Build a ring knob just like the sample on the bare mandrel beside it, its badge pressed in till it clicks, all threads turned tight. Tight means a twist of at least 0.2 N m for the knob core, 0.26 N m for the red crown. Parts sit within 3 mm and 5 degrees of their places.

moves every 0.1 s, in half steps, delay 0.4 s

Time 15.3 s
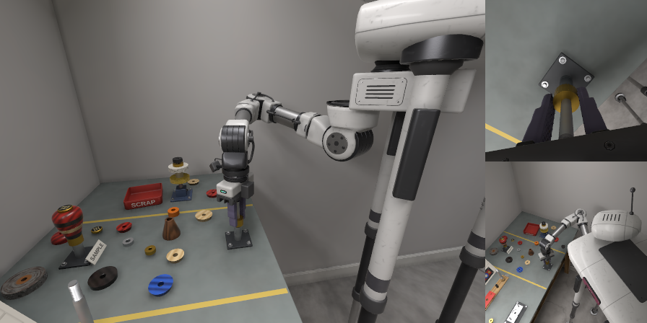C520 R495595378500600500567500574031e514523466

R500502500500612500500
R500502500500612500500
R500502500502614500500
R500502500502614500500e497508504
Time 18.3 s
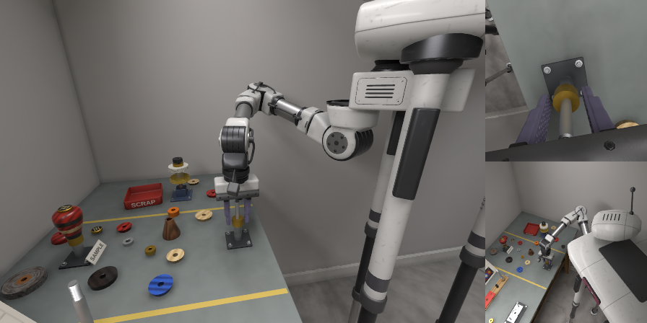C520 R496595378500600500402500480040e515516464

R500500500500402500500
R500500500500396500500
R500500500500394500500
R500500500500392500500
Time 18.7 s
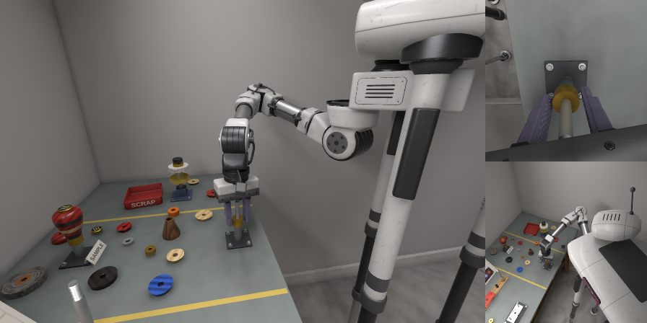C520 R496595378499600500411500454039e515517464

R500500500500392500500
R500500502500394500500
R500498500500394500500e497522504
R500498500500392500500
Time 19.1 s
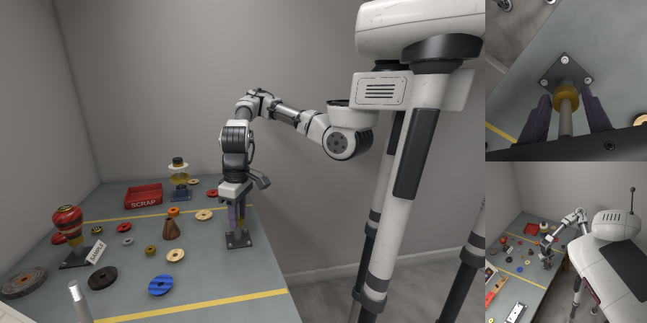C520 R496595378499600500468500405039e514521465

R500500500500392500500
R500500500500394500500
R500500500500394500500
R500500500500392500500
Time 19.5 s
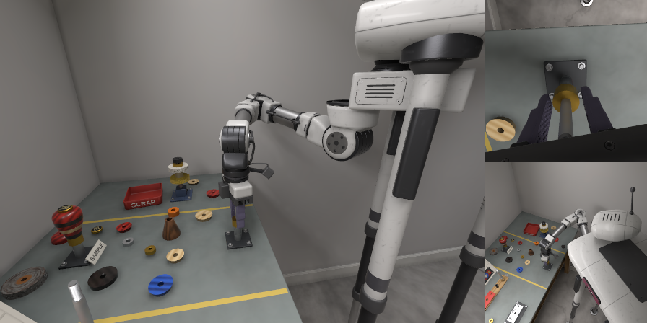C520 R496595378499600500545500411039e514526466

R500500500500392500500
R500500500500394500500
R500500502502394498500e496520501
R500500500500392498500
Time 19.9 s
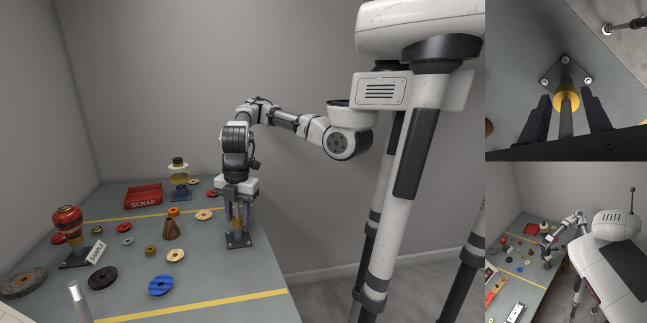C520 R496595378499600500595501469039e514529467

R500500500500392500500
R500500500500394500500
R500500500500394500500
R500500500500404500500
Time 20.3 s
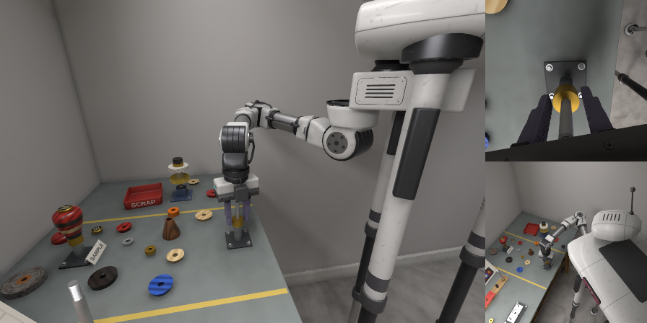C520 R496595378500600501589500545039e513533467

R500498500500418500500
R500498500500448500500
R500500500500478500500
hold
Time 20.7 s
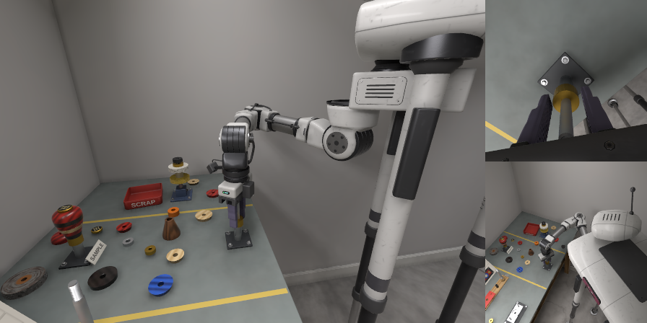C520 R496595378499600500531500595039e513536467

R500500500500500500480
R500500500
hold
hold
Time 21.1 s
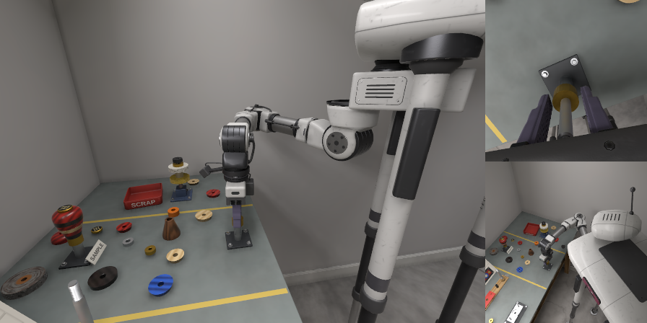C520 R496595378499600500500500600039e513537467

R500500502500504500500
R500500502500526500500
R500500502500556500500
R500500500500582500500
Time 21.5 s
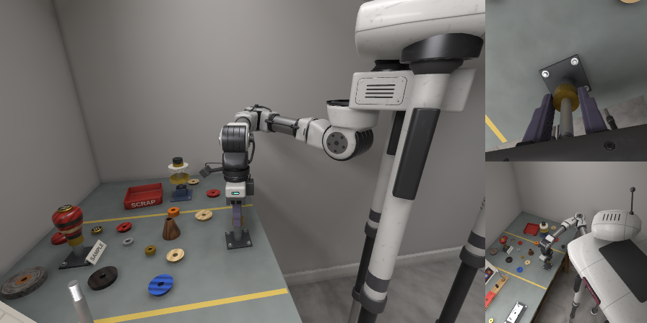C520 R496595378499600500500500600031e513537467

R500500500500600500500e500494500
R500500500500606500500
R500500502500608500500
R500500500500608500500
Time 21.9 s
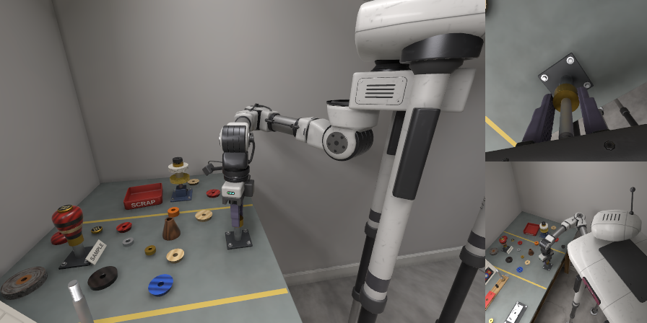C520 R496595378499600500527500596031e513536467

R500500500500606500500
R500500500500584500500
R500500500500556500500
R500500500500540500500
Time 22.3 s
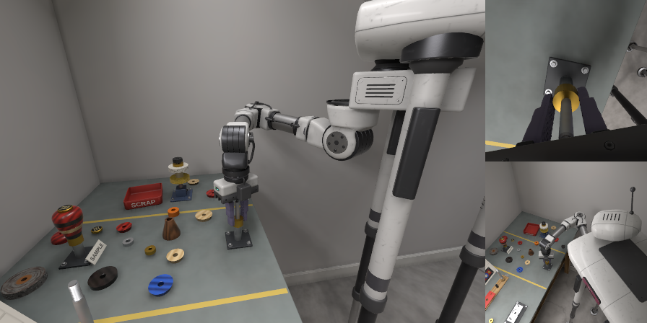C520 R496595378499600500587500550031e513534467

R500500500500536500500e500500500
R500500500500536500500
R500500500500538500500
R500500500500558500500
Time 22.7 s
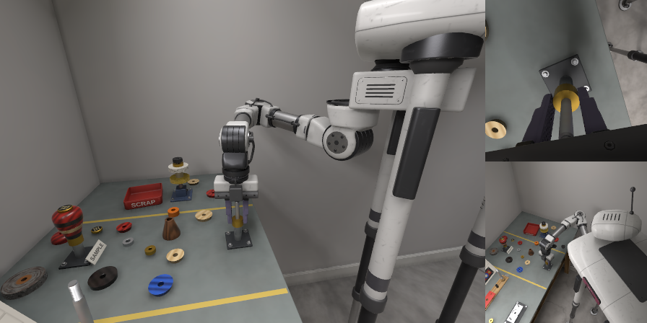C520 R496595378500600500600500497031e513531467

R500500500500586500500
R500500500500604500500e502486498
R500500500502606500500
R500500500502584500500
